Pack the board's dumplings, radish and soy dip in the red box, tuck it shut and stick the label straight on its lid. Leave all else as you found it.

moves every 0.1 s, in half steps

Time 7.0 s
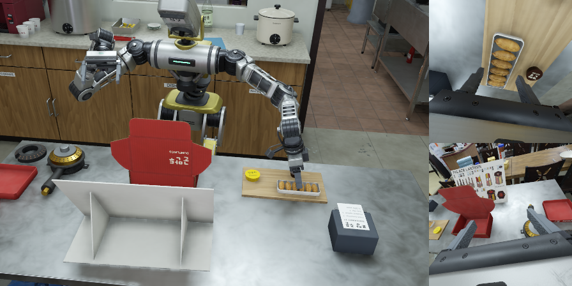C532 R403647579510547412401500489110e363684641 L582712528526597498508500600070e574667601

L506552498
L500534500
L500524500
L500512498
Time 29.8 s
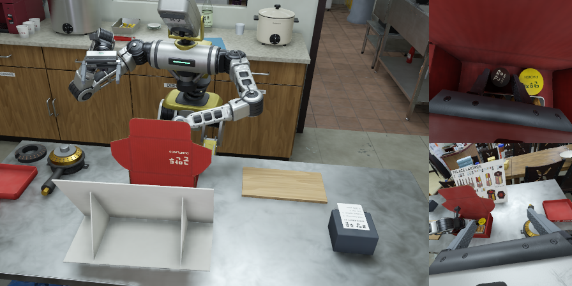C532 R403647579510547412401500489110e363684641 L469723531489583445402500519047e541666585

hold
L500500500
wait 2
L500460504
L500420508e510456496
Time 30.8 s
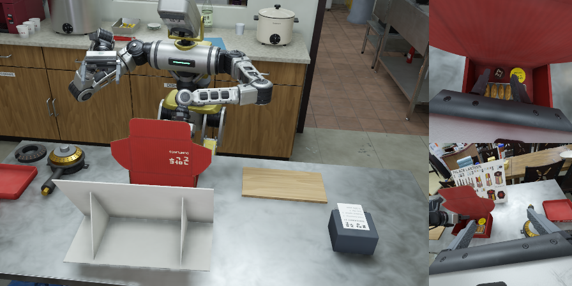C532 R403647579510547412401500489110e363684640 L473696537485580443403499525044e549654586

L566434533484522507500
L572446534479526511495
L574450536479530511500
L576452536480530509497
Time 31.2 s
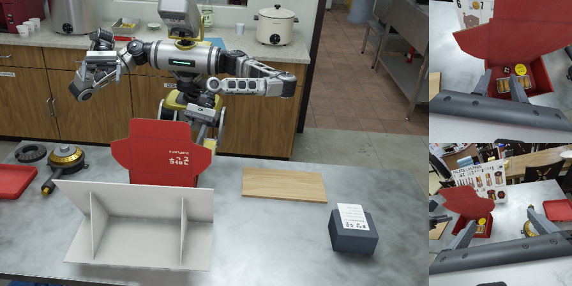C532 R403647579510547412401500488110e363684640 L488684544467570436410497544036e572652598

L576452536480528509500
L574452538479528511500
L574450538479530511500
L570454534482528509500
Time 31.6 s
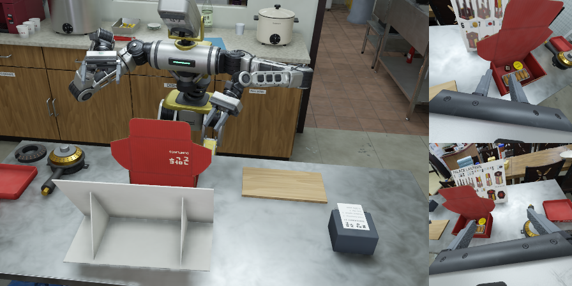C532 R403647579510547412401500488110e363684640 L505674552448556436422499562036e593653621

L545470520488516505500
L516490507496506502497
hold
hold
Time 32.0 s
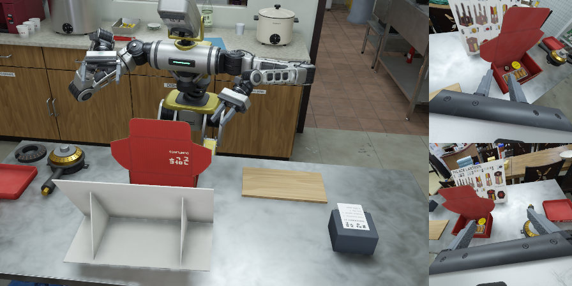C532 R403648579510547412401500489110e363684640 L508671554444553437425500566033e597653631

hold
L500500498
hold
hold
hold
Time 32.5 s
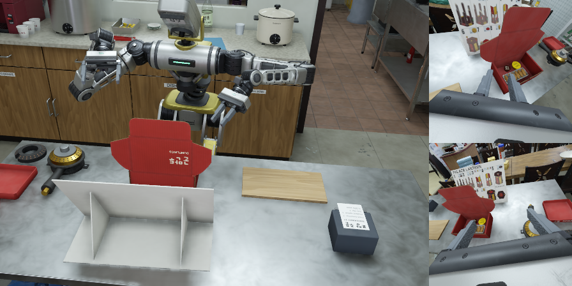C532 R403647579510547412401500489110e363684640 L508671554444553437425500566033e597653630

B504500501
B513500502
B522500503
B522500503
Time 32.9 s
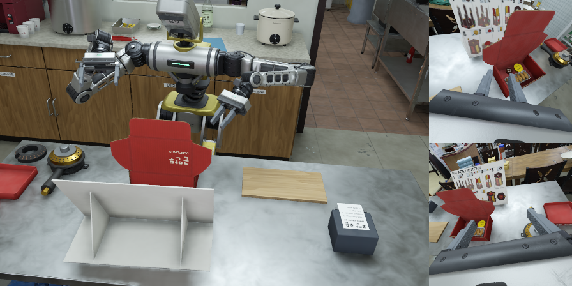C532 R402648572511547412401500488110e362684635 L508671548444553436425500566033e597653626

hold
hold
hold
hold
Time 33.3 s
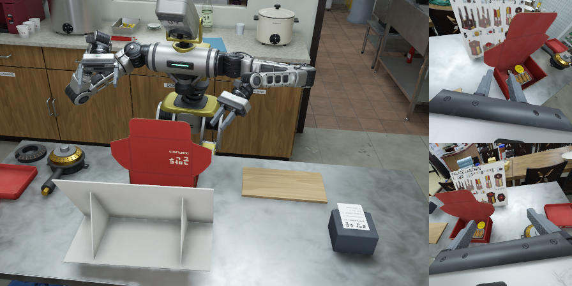C532 R402647571511547412401500488110e361684632 L508671547444553436425500566033e596653624

hold
hold
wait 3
R500508500e500508500 L500508500e500508500
R500522500e500522500 L500522500e500522500
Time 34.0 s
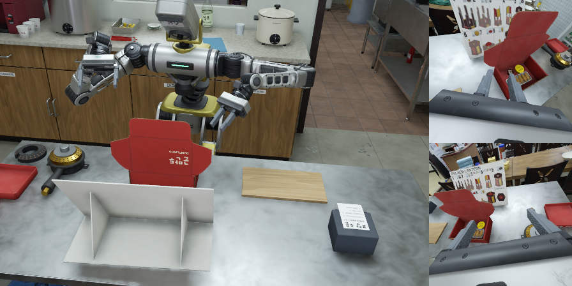C532 R402648571511547412401500488110e361684632 L508672547444553436425500566033e596654624

R500534500e500534500 L500536500e500536500
R500544500e500544504 L500544500e500540500
R500552500e500550508 L500552500e500540502
R500546500e500546504 L500546500e500542502
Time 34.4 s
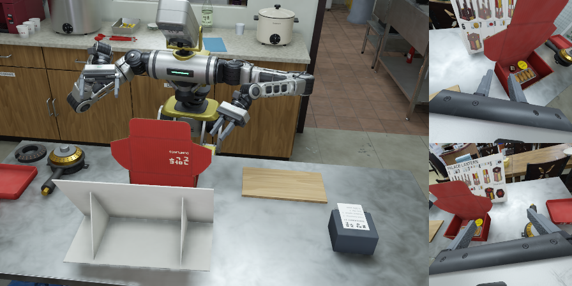C532 R402659571511547412401500488110e361694633 L508683546444553436425500566033e596662624

R500540500e500540500 L500540500e500542500
R500538500e500538500 L500540500e500540500
R500538500e500538500 L500538500e500538500
R500538500e500538500 L500536500e500536500
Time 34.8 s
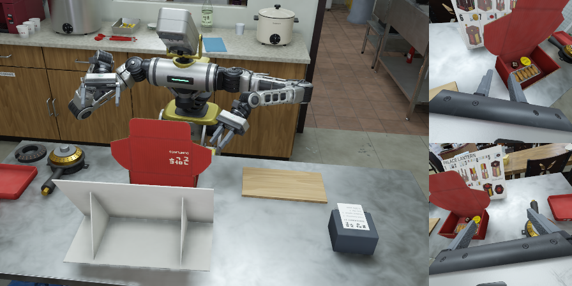C532 R402667571511547412401500488110e361702633 L508691546444553436425500566033e596670624

R500538500e500538500 L500538500e500538500
R500538500e500538498 L500538500e500538500
R500538500e500538498 L500538500e500540500
R500540500e500540500 L500538500e500540500
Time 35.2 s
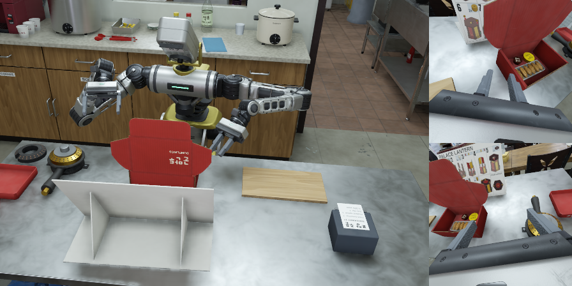C532 R402676571511547412401500488110e361711633 L508699546444553436425500566033e596679624

R500538500e500538500 L500540500e500540500
R498532500e500532496 L500532500e500536500
R500520500e500522490 L500520500e500532498
hold
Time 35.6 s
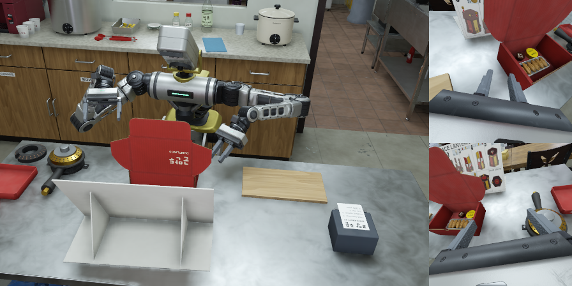C532 R402682571511547412401500488110e361718632 L508705546444553436425500566033e596687624

hold
hold
hold
hold
R509500476506486504489e488482501 L501488488504508494500
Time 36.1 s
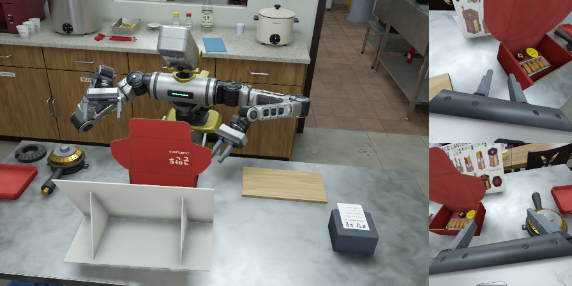C532 R402681571511547412401500488110e362718632 L508705546444553436425500566033e596687624

R516500455512470509478e490470494 L501474474506516490500
R519498447514466509500 L500468468506518490500
R521496447514464509489 L501468472507518488500
R521498447514464509500 L501468472509518488500
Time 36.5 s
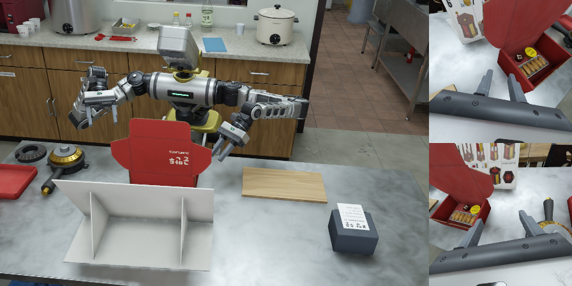C532 R406681561527556422407496465077e362712627 L508699541441560446433502575033e593685616

R521498449512466509489 L501466470509520488500
R518498451512466509500 L501466470506520490500
R518498451514466509488 L501466472506518490500
R519498449514466509500 L501468472507518488500
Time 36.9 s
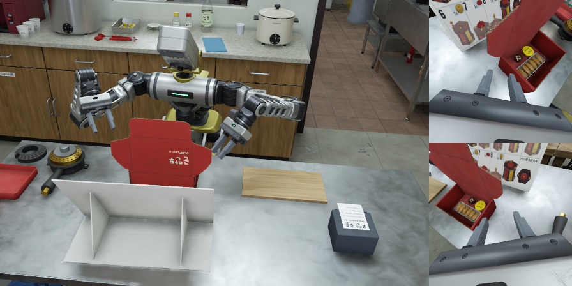C532 R410681549542566438419496441054e367705619 L508691534439568459445502584033e586682606

R517498449514466509489 L503468470507518488500
R516498451512466509500 L503468470507518488500
R516498451511466511489e538434464 L501468470509518488500
R514498451511468511500e544424466 L501468470509518488500e448464459
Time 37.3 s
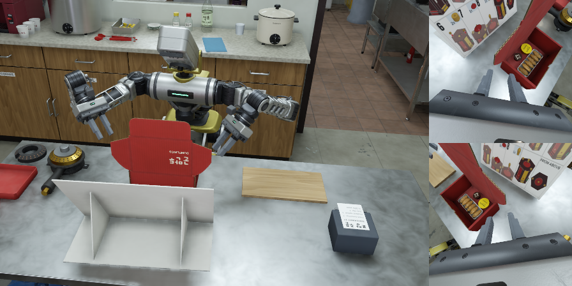C532 R414680539551574457438497422032e376693610 L509684528441575471458501591033e577677597

R510496454512470509500 L503470474506516490500
R507498472508480504500 L503480484502510494500
L502494494
R498502498
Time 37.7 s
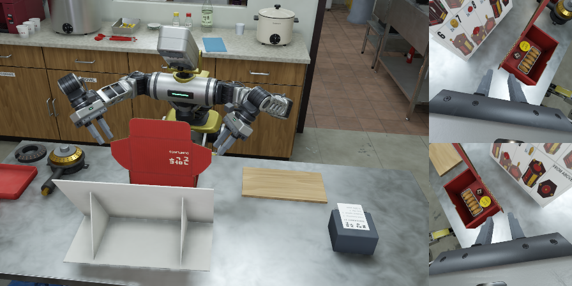C532 R416680532554579470451500413032e384682605 L509680525442579479466500594033e570672592

hold
hold
hold
R515524489 L480526491
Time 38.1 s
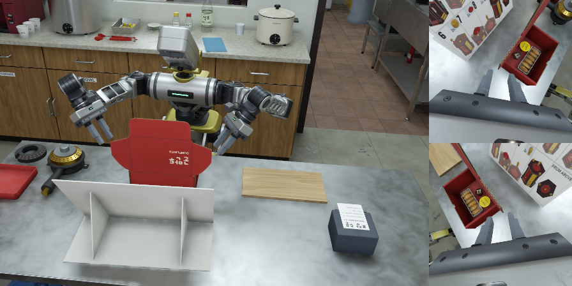C532 R416680532554579469450500413032e383682605 L509680524442579478465501594033e570672592

R529548479 L463548484
R531552478 L461552484
R527538485 L469538488
R525532487 L474534491
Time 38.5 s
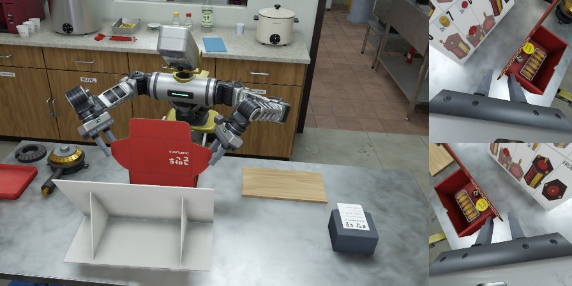C532 R422689528554579469450500413032e386687604 L502689522442579478465500594033e568676590

R521532489500500500494 L478532493500500500494
R514520501 L486522503
R507508512 L493506512500500500494
R503500516500500500494 L499500518
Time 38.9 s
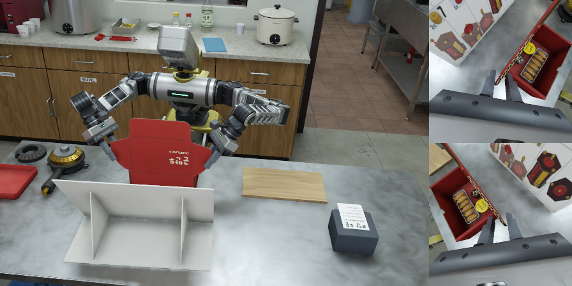C532 R425694529554579469450500413020e386691604 L499694522442579478465500594022e568678589

R503500516 L499500518500500500494
R507498516500500500494 L497500518
R507498516 L495500516500500500496
R506500510 L498500510
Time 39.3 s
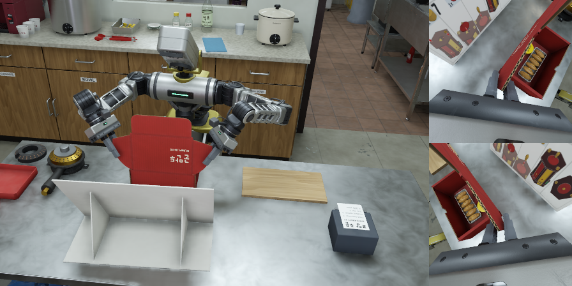C532 R426693532553579469450500413014e384693605 L498694526442579478465500594012e570678591

L498498504
hold
R500500500500500500495 L498498500500500500496
L500500500
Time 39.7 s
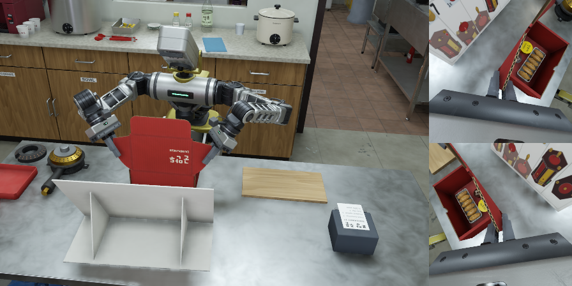C532 R427694532554579469450500413009e384693605 L498694526442579479465500594007e570678591

R500500500500500500497 L502500500500500500497
hold
R494500500500502500497 L504500498
hold
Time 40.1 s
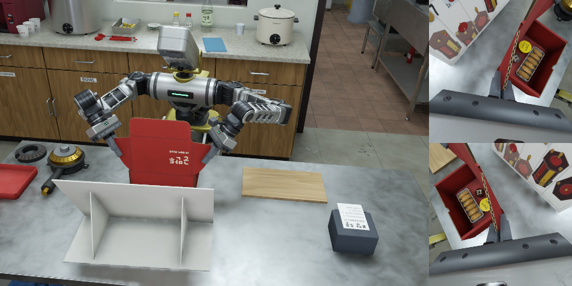C532 R427694532554579470451500413003e384693605 L497694526442579479466500594003e570678591

R494500500500502500500 L504500498500498500497
hold
hold
R498500504500518500504 L502500504500482500504
R502500508500534500500 L500500510500466500500
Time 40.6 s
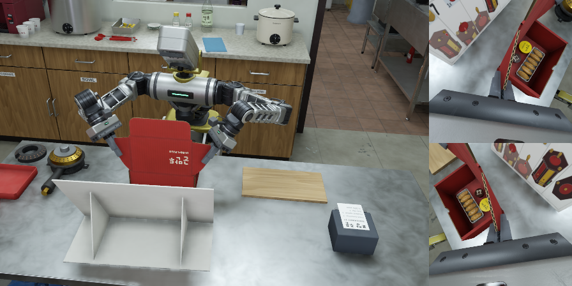C532 R427694532553579467448500415002e383694605 L497694527443579476462500593002e571678591

R504500510500540500500 L497500512500460500500
R506500510502540500500e492520508 L495500512500460500500
R506500510502542500500 L496500510500460500500
R507500510502540500500 L494500510500462500500e506482508
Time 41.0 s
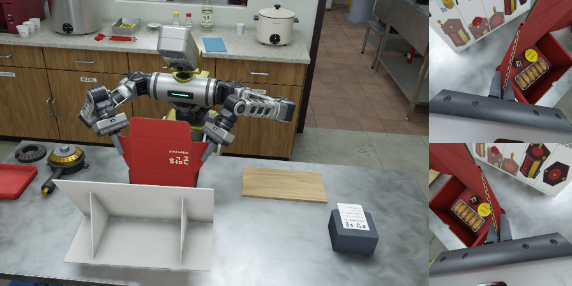C532 R429694534543578455428500431003e381699607 L496694529451579463440500580003e574677594

R508500508500540500500 L494500510500462500500
R510502508498540500500 L491500512498460500500
R510502508496538500500 L491502512496462500500
R512502509494538500500 L489502511492462502500
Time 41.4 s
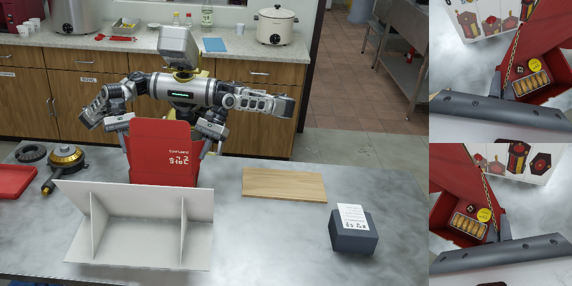C532 R431694537527577442410499457003e381700608 L494694532464578448418501557003e573673594

R512504509492538500500 L490504509490462502500
R512506509490538500500 L490504509490464504500
R512506509490536500500 L490504509490464504500
R514506509488536497500e506488494 L488506509488464503500
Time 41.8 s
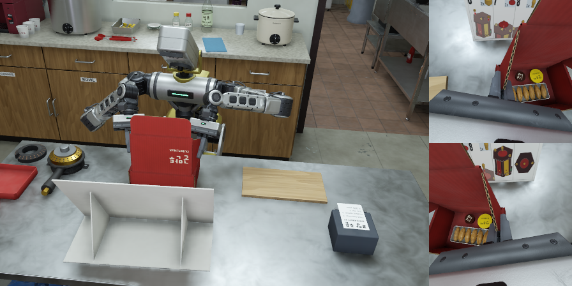C532 R434695538510572431401498484003e383701607 L491695534479572434406502533003e570671592

R514506507488536497500e498474496 L488506509488464505500
R514508507486532495500e496470498 L488508509486466507500
R512510509480528497500e490472502 L490510509480472507500
R509514510474522497500e486480505 L491514512474478507500
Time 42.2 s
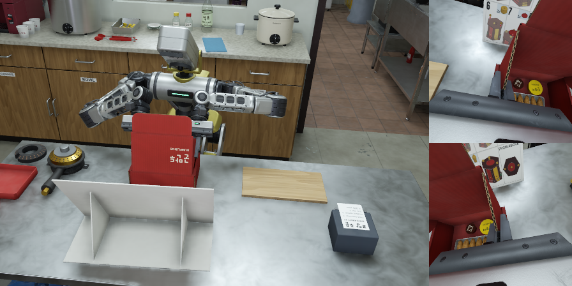C532 R437696540495564424400500506002e381696606 L489696535492565424401500510002e564670589

R504518508470510501500e481500511 L496518510470490505500
R500520510468500504500 L500520510466500502500
R498520510466494506500 L504522510466506500500
R498520508470494507518 L504520508468508498500e512522503
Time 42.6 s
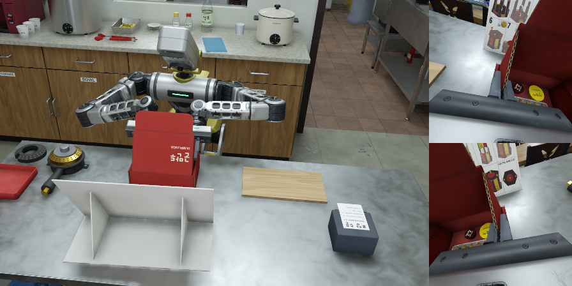C532 R437700542491540409401501510003e376699610 L489700538494540409400499506003e564675588

R500512504482496505500 L502514506480506497500e508510502
R500504502e494498504
L500504500502500500500
R500500500
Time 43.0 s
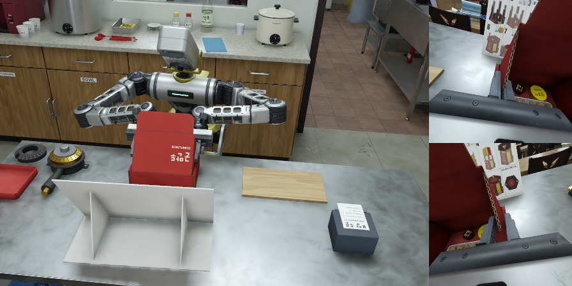C532 R437701543492532406400500508020e374701612 L489701539492532405400500508002e565676588

hold
R500500500500500500500
R500500500
hold
R500498504502500500500
R502480534516500499500
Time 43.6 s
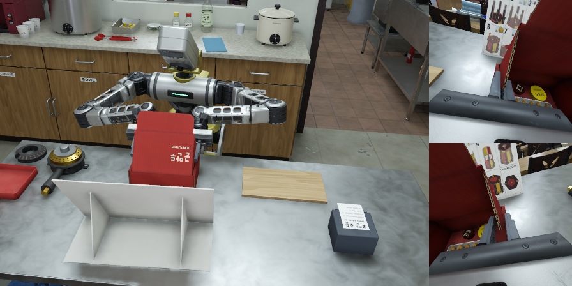C532 R437701543492533406400500508020e374701612 L489701539492532405400500508002e565676588

R505460564530500497500e502432490
R508442573536500498500e500394492 Le500500500
R505432564536498498505e502392500
R508428544528486503500e500416508
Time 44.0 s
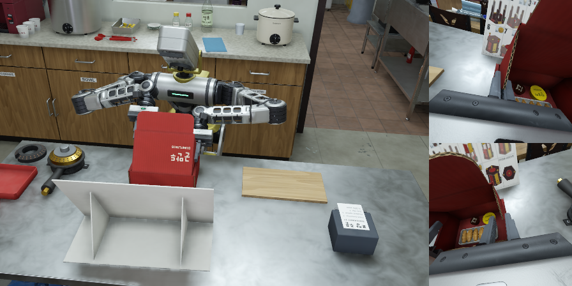C532 R438692556493551415400500508020e374683611 L489701539492532405400500508002e565676588

R509428524515474511504e495444512
R511428515509468512500e498460510
R511430513509466512506
R512434509509466514500
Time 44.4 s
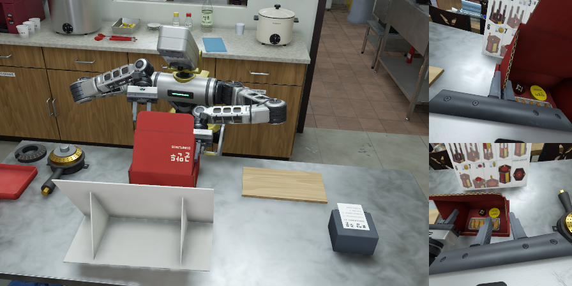C532 R440676561504562421401493489036e373672613 L489701539492532405400500508002e565676588

R510438500509466514506
R511446487509466512500
R511452473509466512506
R514460461509466514500
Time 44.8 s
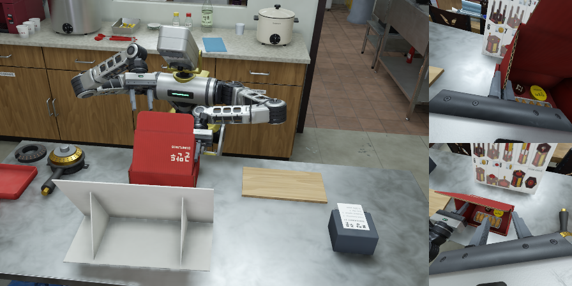C532 R443662559519569430410484460048e376667613 L489701539492532405400500508002e565676588

R514466453509468514506
R513470449507468512500
R511472448507466512504
R508484454509466512500
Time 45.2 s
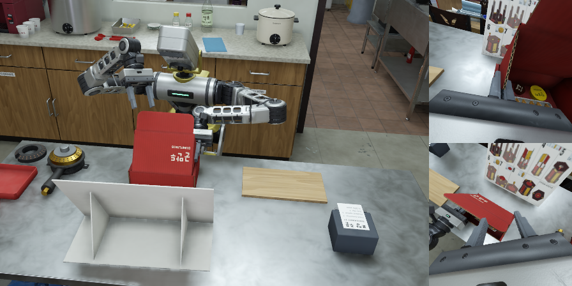C532 R446655549528576441424479438058e385662610 L489701539492532405400500508002e565676588

R508504460507468514500
R503530476507470512500
R502550494506472510500
R503550512504472506500
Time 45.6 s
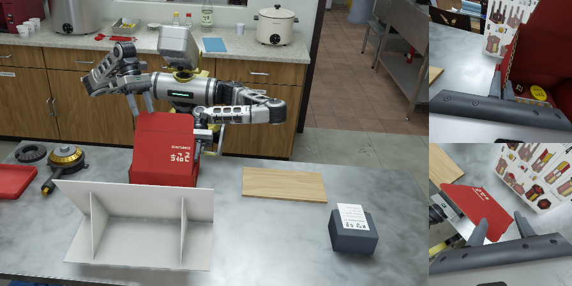C532 R447661544533582453443478421058e389663607 L489701539492532405400500508002e565676588

R509542526502470502500
R511542527500468500500
R511550519500468500500 L500502500
R512556507500468502500
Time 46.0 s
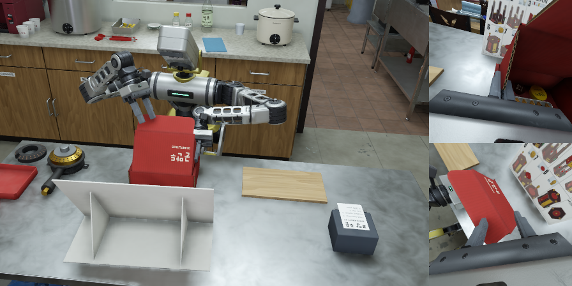C532 R449669549543582462463478410058e385670607 L489702539492531405400500508003e565676588

R510556494500468502500
R511554489500468502500
R509550484500470500500
R507548474500478500500
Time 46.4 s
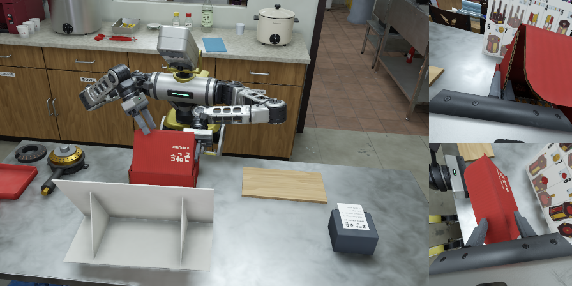C532 R451679548550582473485478404058e385677605 L489702539492532406400500508002e565676588

R504544468500486502500
R501530476
hold
R500506496498500500500
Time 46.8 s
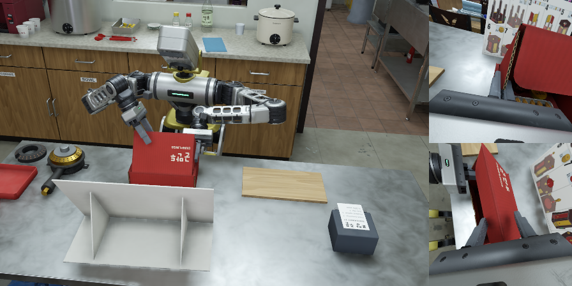C532 R452685544551583477492478403058e387680604 L489702539493532406400501508003e565676588

R500504496498500500494
hold
R500502496498502502494
hold
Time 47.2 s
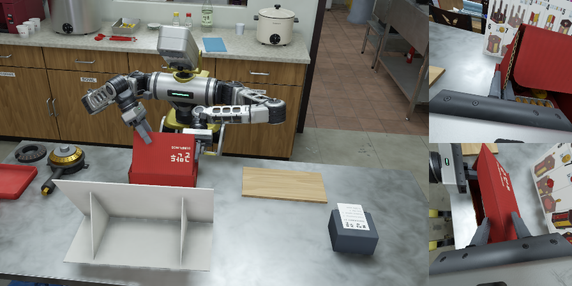C532 R452685544552583477493478403047e387680604 L489702538494532406400501507003e564675588

R500502498500502500494
hold
R500500498500500500494
hold
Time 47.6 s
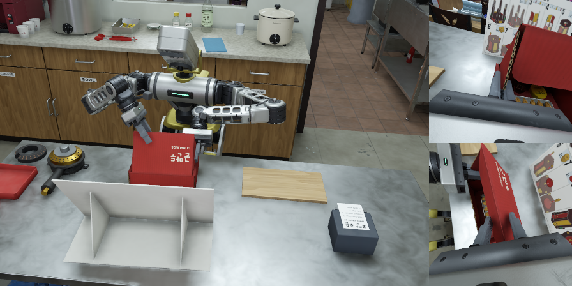C532 R451685543551583477492478403037e387680604 L489702539493532406400501508003e565675588

R502502498500500500495
hold
R502502500
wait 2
L500500500500500502517
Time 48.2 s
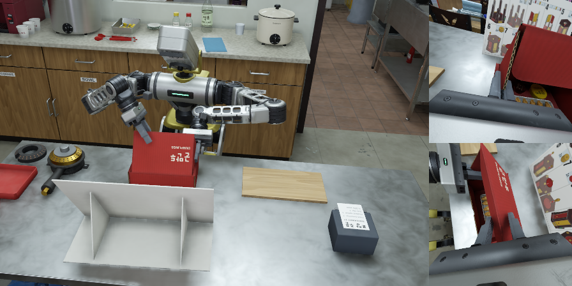C532 R451685543551583477492478403033e387680604 L489702539493532406400501508003e565676588

hold
hold
hold
L501502518502502500500
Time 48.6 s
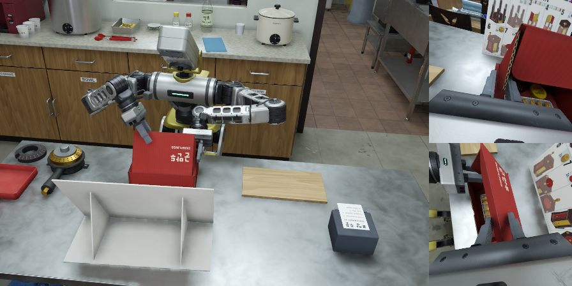C532 R451685543551583477492478403033e387680604 L489702539493532406400500508020e565676588

L503502552506502500500
L509502569510502500500
L515500565516508499500
L534496540516514497500
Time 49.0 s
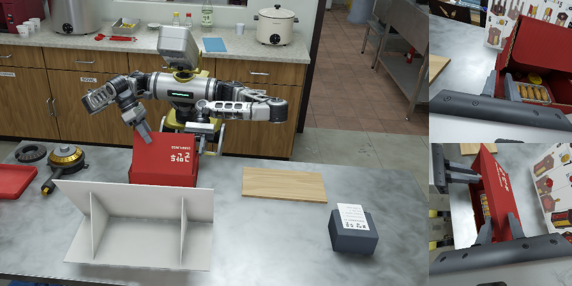C532 R452685543551583477492478403033e387680604 L491702551490539409401500511020e568675590

L541490512512516497500
L526492499
L508498498
hold
